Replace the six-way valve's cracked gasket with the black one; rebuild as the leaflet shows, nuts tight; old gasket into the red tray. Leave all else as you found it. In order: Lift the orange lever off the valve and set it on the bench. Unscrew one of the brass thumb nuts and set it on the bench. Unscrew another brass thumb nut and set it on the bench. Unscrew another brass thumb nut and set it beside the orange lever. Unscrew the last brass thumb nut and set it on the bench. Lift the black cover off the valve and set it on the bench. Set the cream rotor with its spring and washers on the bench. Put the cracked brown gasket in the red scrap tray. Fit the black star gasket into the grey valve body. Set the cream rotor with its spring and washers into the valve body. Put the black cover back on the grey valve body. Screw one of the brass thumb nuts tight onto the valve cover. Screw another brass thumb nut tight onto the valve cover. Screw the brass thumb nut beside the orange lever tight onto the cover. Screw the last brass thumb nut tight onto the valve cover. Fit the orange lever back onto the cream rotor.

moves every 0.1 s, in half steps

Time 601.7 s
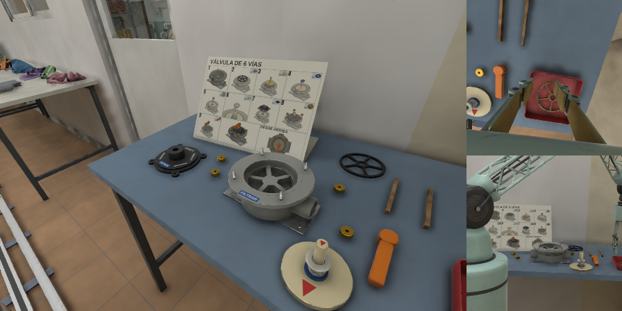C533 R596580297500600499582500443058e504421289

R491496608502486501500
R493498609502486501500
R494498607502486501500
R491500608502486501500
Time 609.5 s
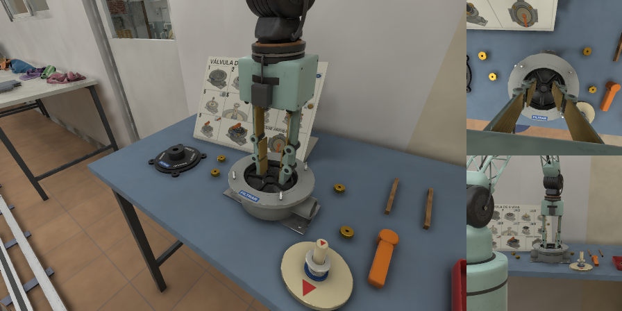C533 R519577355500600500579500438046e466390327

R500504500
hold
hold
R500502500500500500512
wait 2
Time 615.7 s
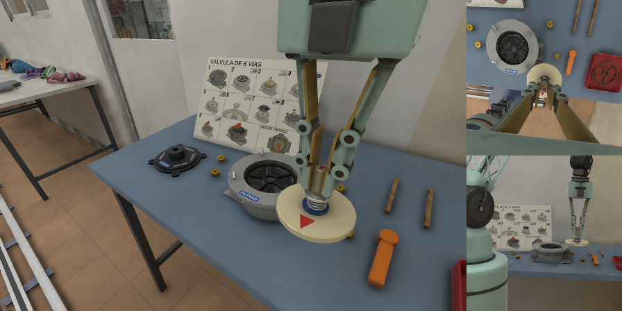C533 R528549316500600499579499439017e455374297

R472490594
R470498597
R471502595
R473506596
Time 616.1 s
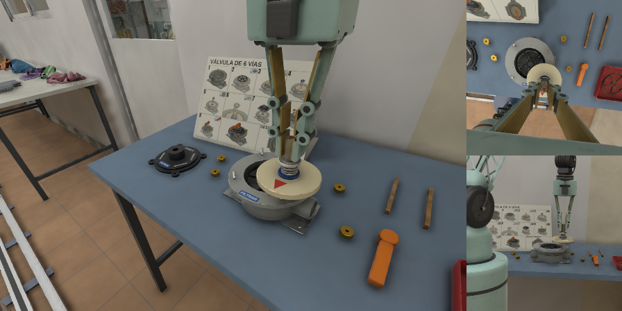C533 R522549337500600498579498439017e451373309

R473514592504502502500
R477526576
R484534557504500500500
R492534529
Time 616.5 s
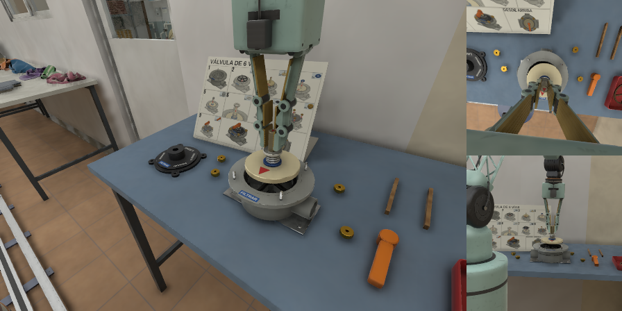C533 R517554352500600498579499438017e451376319

R497528510
R501514498
hold
hold
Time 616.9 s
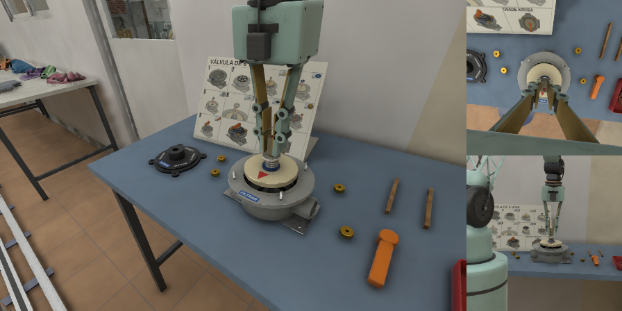C533 R517557352500600500579500438017e454378320

hold
R499502502
R499506502
R500510500
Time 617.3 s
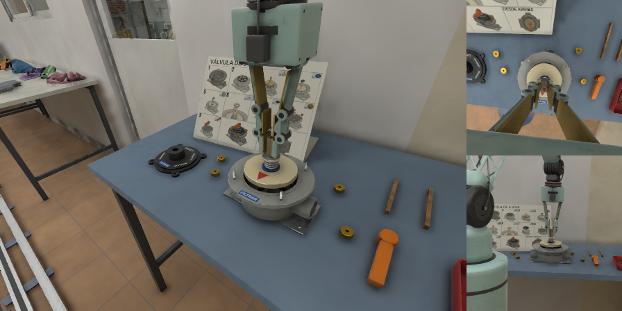C533 R517558352500600500579500438017e454378321

R500512500
R500514500
R500514500
R500512500
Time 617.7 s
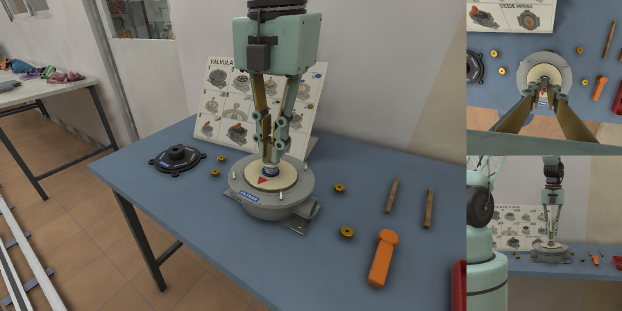C533 R517562352500600500579500438017e456380322

R500510500
R500506500
hold
hold
R500502500500498500523
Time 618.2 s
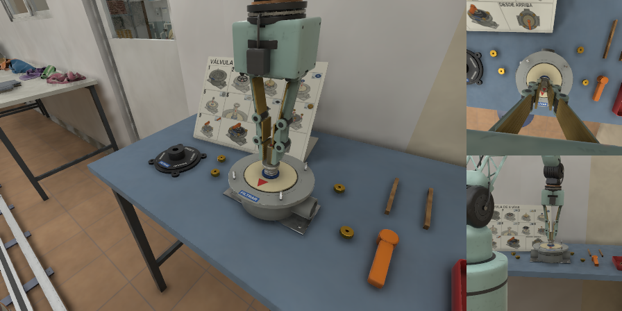C533 R517563352500600500579500438017e457381322

hold
R500502500500500500500
hold
hold
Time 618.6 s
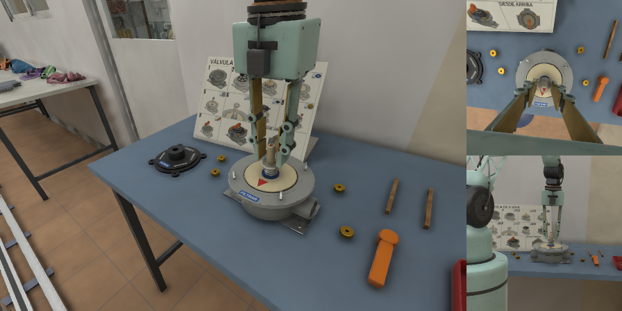C533 R517563352500600500579500439040e457381322

hold
R500494500
R500482500
R500458500
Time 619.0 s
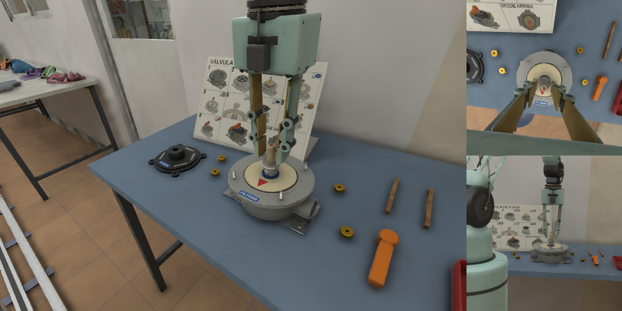C533 R517560352500600500579500439040e456380322

R500434500
R497428501500500500533
R493438505
R477460518
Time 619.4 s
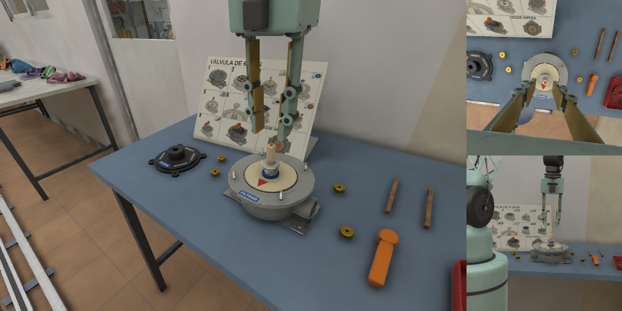C533 R516546353501600500579500439054e447373318

R456480533
R437504548
R425522558
R421532561
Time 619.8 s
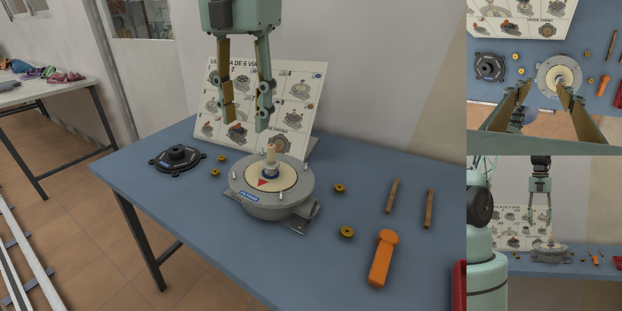C533 R501548364501600499579499439073e440370323

R420536560
R417536561
R419536562
R419536562
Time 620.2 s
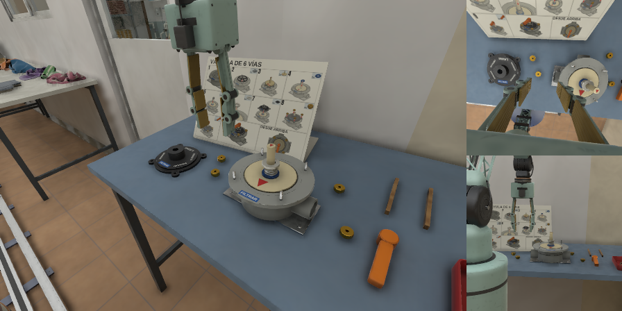C533 R484555377502600499579498439073e434372334

R420536560
R419538562
R421536561
R420538560
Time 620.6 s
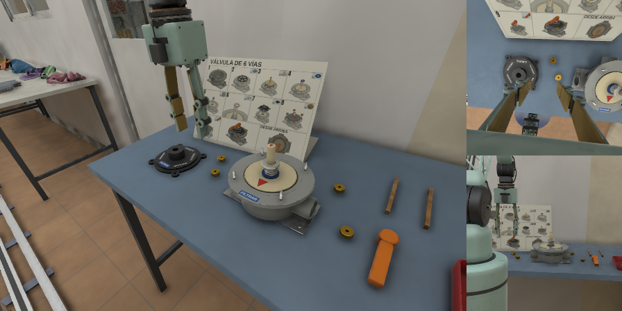C533 R466563390502600499579498439073e428375346

R421540561
R426544556
R436550550
R453546534
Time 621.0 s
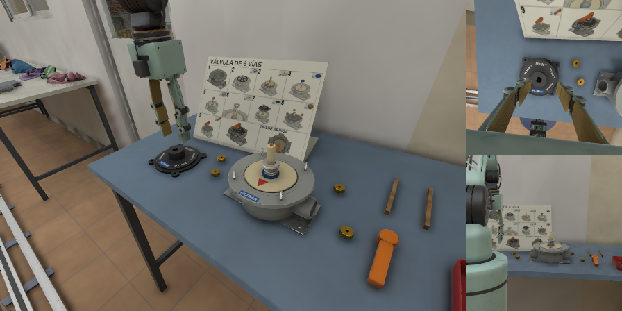C533 R451573402502600499579498439073e423380360

R476538519
R490524506
hold
hold
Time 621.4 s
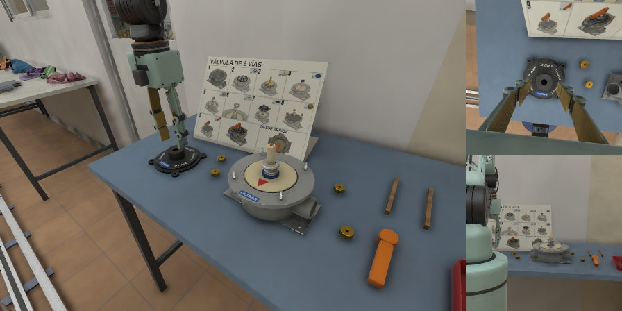C533 R449577403501600499579499439073e423384365

hold
hold
R500512500
R500526500
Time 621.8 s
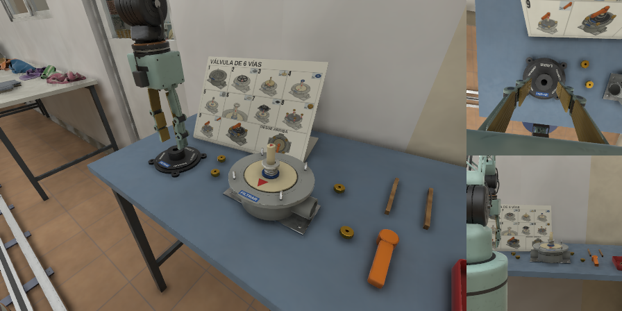C533 R449579403500600500579500439073e424384365

R501540503
R500544500
R500538500
R500528500
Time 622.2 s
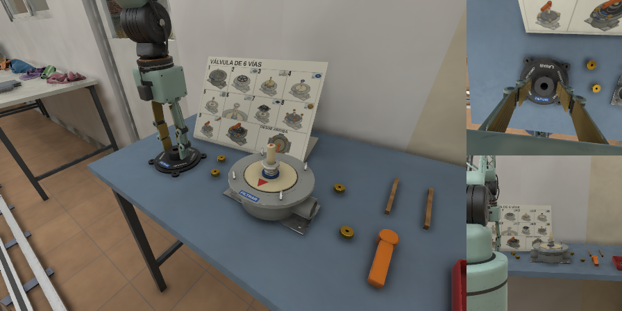C533 R449588403500600500579500439073e428391371

R500512500
R500504500
hold
R500500500500502500472
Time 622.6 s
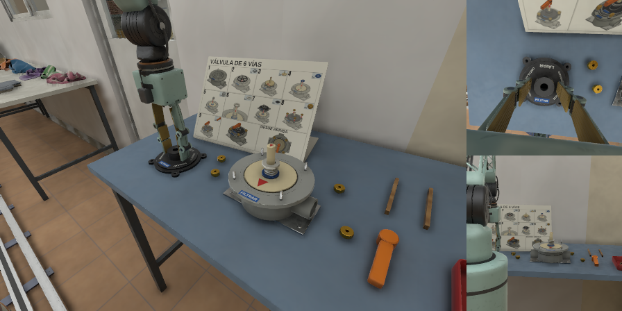C533 R449589403500600500579500439073e428392372

hold
hold
hold
hold
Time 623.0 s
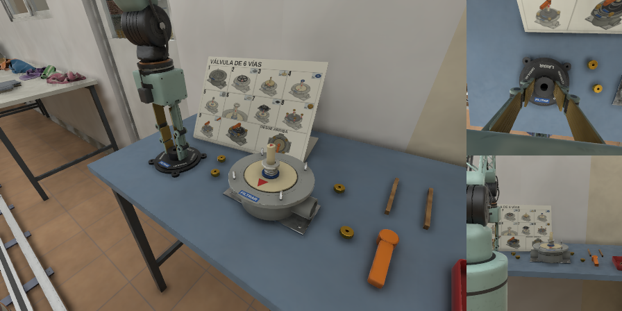C533 R449589403500600500578500438053e428392372

hold
hold
hold
R500488500
R500472500
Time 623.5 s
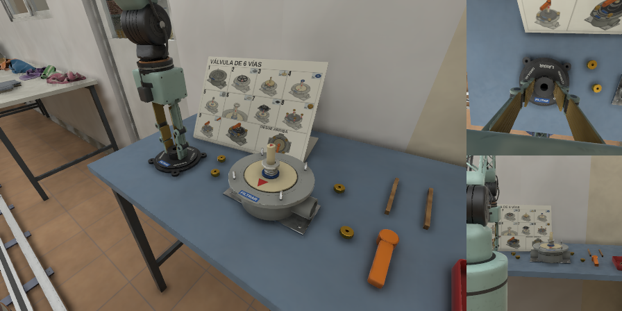C533 R449587403500600500578500438053e428391371

R500444500
R500424500
R505420494
R518428487
